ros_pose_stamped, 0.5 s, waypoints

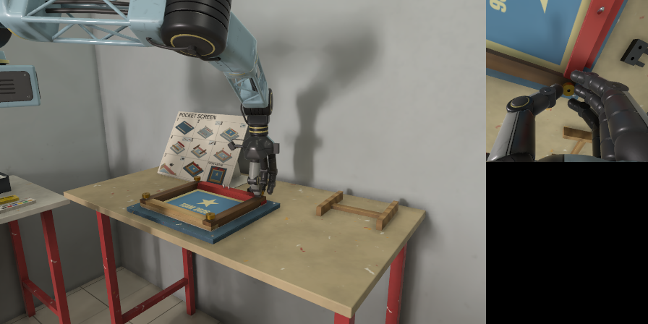R 749 -38 69, 1 1 -100, 78 62 2, 19, tips 0 -19 174, 30 15 176, 0 24 179, -30 13 176. Camera 168 -948 433, 48 84 -25, 86 -50 -2
pose: {position: {x: 0.7488, y: -0.0384, z: 0.0694}, orientation: {x: 0.436, y: 0.900, z: 0.009, w: 0.004}}
gripper: {position: 0.0190}
thumb: {thumb_x: 0.0000, thumb_y: -0.0187, thumb_z: 0.1742}
index: {index_x: 0.0303, index_y: 0.0146, index_z: 0.1759}
middle: {middle_x: 0.0000, middle_y: 0.0235, middle_z: 0.1789}
ring: {ring_x: -0.0303, ring_y: 0.0129, ring_z: 0.1759}

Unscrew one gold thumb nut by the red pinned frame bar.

pose: {position: {x: 0.7489, y: -0.0384, z: 0.0725}, orientation: {x: 0.437, y: 0.899, z: 0.009, w: 0.004}}
gripper: {position: 0.0040}
thumb: {thumb_x: 0.0000, thumb_y: -0.0115, thumb_z: 0.1717}
index: {index_x: 0.0303, index_y: 0.0148, index_z: 0.1760}
middle: {middle_x: 0.0000, middle_y: 0.0115, middle_z: 0.1749}
ring: {ring_x: -0.0303, ring_y: 0.0135, ring_z: 0.1759}
